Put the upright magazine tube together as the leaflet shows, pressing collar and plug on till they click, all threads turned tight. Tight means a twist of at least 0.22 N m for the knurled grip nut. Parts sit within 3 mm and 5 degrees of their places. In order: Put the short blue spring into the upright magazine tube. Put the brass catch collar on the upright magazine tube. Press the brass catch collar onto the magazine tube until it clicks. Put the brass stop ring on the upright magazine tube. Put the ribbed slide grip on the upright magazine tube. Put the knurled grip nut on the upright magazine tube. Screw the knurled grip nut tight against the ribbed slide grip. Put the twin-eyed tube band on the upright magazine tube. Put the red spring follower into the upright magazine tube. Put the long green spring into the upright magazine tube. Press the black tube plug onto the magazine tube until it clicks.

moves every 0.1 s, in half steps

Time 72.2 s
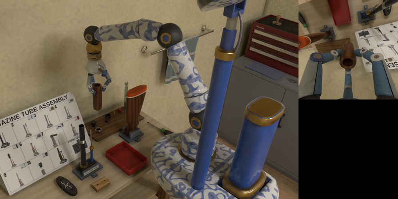C533 R455694564505600498400505495036t500474645i522513646m477513645e527618541

R469454409499488499500
R471456408499490499500
R471456405500490500500
R474458405499488501500
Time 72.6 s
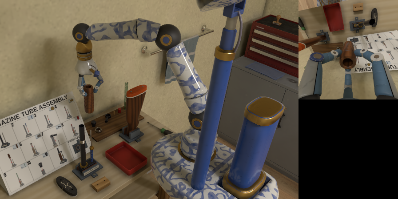C533 R449684544506600498401506488036t500474645i522513646m477513645e525616534

R475460407499488501500
R475464409499492499500
R478470415499494499500
R483478432
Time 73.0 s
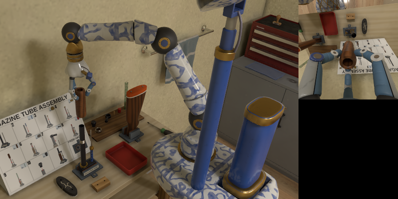C533 R444677526506600498402506481036t500474645i522513646m477513645e522617528

R489488452
R493496476
R497500491t500508498i488493495m512495496
hold
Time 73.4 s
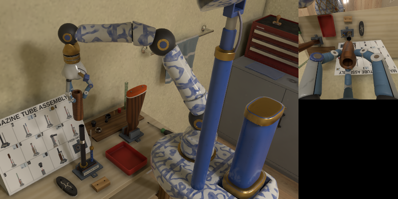C533 R443677521506600498402506482036t500474646i522513646m477513646e520618525

hold
hold
R503500497
R506502494
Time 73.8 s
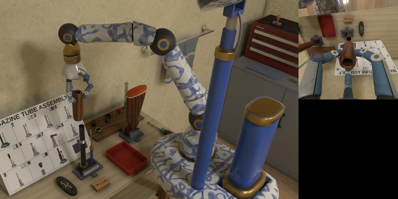C533 R443677521506600497402506482036t500474646i522513646m477513646e520617525

R507504493
R507506493
R506506494
R506504494
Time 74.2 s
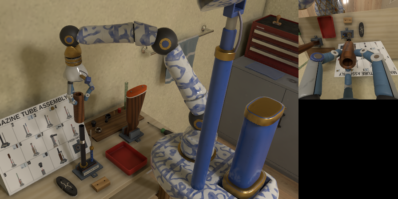C533 R445678519506600498402506482036t500474646i522513646m477513646e522616525

R506504494
R506504494
R506506494
R506508494
